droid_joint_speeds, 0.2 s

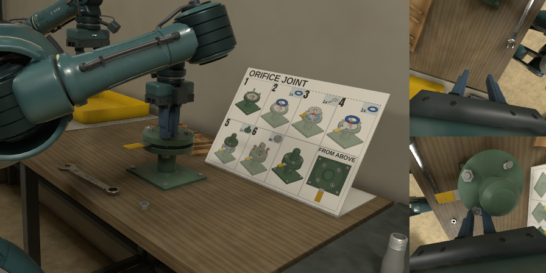R joints 112 8 -101 95 -69 81 -27, 393 38 130, 1 -1 -100, 94 34 0, 18. L joints 125 86 -86 132 -60 115 -8, 256 333 222, 0 0 -100, -88 -48 0, 40. Torso joints 291. Base. Camera 53 -894 412, 41 87 -28, 91 -40 8

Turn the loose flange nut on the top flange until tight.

[0.20, -0.04, -0.20, 0.08, 0.16, -0.20, 2.20, 0.86, 0.00, 0.00, 0.00, 0.00, 0.00, 0.00, 0.00, 0.63, 0.001, 0.000, 0.000, 0.00]
